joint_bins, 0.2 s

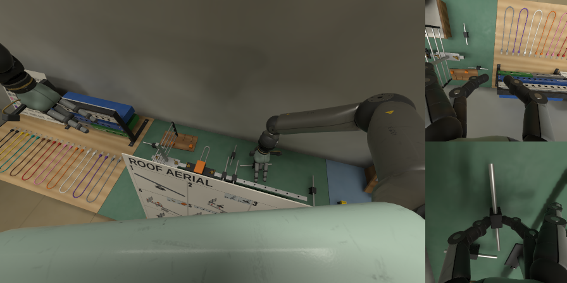R joints 74 38 -124 87 -48 -7 -40, 449 -263 48, -7 1 -100, -100 1 7, 15, tips 0 -17 144, 23 93 138, 0 16 146, -23 96 135. L joints 128 64 -130 93 -84 15 5, 505 478 413, 0 0 -100, 33 94 0, 26, tips 0 23 144, 23 -102 129, 0 -21 147, -23 -102 129. Torso joints 936. Base. Camera 124 -4 847, 52 -4 -85, -7 -100 0

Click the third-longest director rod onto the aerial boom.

134 136 136 142 115 124 115 0 128 127 129 128 127 128 128 128 128 128 125 130 128 128 128 128 128 128 128 52 128 128 128 128 128 128 128 128 128 128 128 128 129 128 128 128
